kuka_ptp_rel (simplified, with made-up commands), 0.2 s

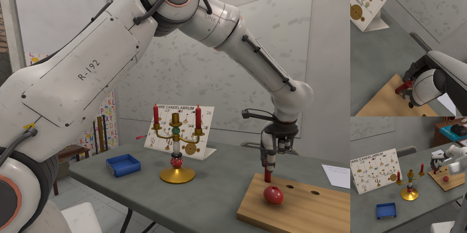R joints 9 36 85 30 45 -84, 761 -4 86, -1 0 -100, 83 56 -1, 16, tips 21 44 177, 33 85 178, 8 80 178, -15 61 80, -31 59 72. Torso joints 419. Base. Camera 127 -311 378, 57 81 -16, 81 -58 -3

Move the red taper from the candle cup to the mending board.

PTP_REL {A1 -0.17, A2 -2.34, A3 -0.29, A4 -2.72, A5 1.33, A6 3.57}
GRIP(35.6)
SET_thumb({thumb_x -0.1, thumb_y -9.2, thumb_z 0.0})
SET_index({index_x 0.1, index_y 10.0, index_z 0.0})
SET_middle({middle_x 0.0, middle_y 14.4, middle_z 0.0})
SET_ring({ring_x 0.3, ring_y -2.5, ring_z 5.9})
SET_little({little_x 0.0, little_y -2.7, little_z 4.6})
